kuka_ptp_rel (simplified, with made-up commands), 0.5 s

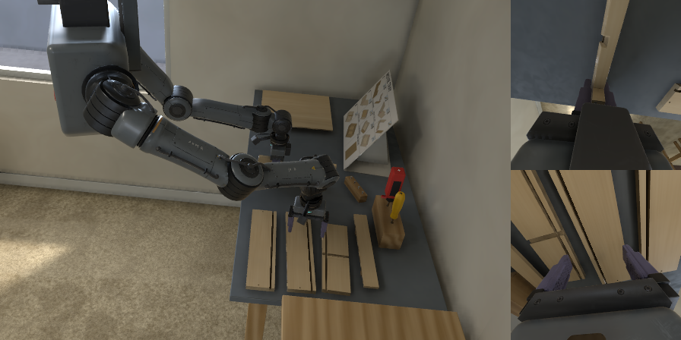R joints 58 21 -66 46 -70 -26 38, 600 -218 70, 7 6 -100, -90 44 -4, 94. L joints 34 -7 -10 52 -4 -87 -3, 599 122 56, -1 1 -100, -33 -95 0, 19. Torso joints 540. Base. Camera 44 -1272 1192, 26 75 -61, 96 -26 8

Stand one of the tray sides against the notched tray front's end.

R: PTP_REL {A1 0.22, A2 -0.13, A3 -2.68, A4 -0.87, A5 -2.47, A6 -0.01, A7 -5.50}
L: PTP_REL {A1 -0.21, A2 0.04, A3 0.08, A4 0.32, A5 -0.12, A6 0.26, A7 -0.14}
L: GRIP(0.0)
